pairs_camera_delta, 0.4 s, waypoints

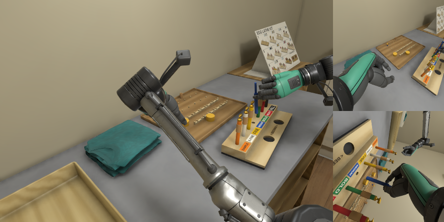R 322 -55 753, -59 14 80, -72 37 -59, 1, tips 15 34 124, 16 56 126, 7 43 69, -10 41 61, -22 40 55. L 36 19 578, 58 58 57, 38 43 -82, 8, tips 16 -30 124, 15 -63 125, 6 -43 74, -10 -40 66, -22 -39 59. Base. Camera 489, -7 -87 -48

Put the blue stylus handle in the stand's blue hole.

R: position x=+8 y=+24 z=+9 rotation rx=+4.9 ry=-10.6 rz=+1.4 grip=-1 thumb thumb_x=+0 thumb_y=+4 thumb_z=-1 index index_x=+0 index_y=-4 index_z=-2 middle middle_x=+0 middle_y=+0 middle_z=+0 ring ring_x=+0 ring_y=+0 ring_z=+0 little little_x=+0 little_y=+0 little_z=+0 | L: position x=+0 y=+0 z=+0 grip=+1 thumb thumb_x=+0 thumb_y=+1 thumb_z=+0 index index_x=+0 index_y=+0 index_z=+0 middle middle_x=+0 middle_y=+0 middle_z=+0 ring ring_x=+0 ring_y=+0 ring_z=+0 little little_x=+0 little_y=+0 little_z=+0 | base forward=+0 left=+0 turn_left=+0.0
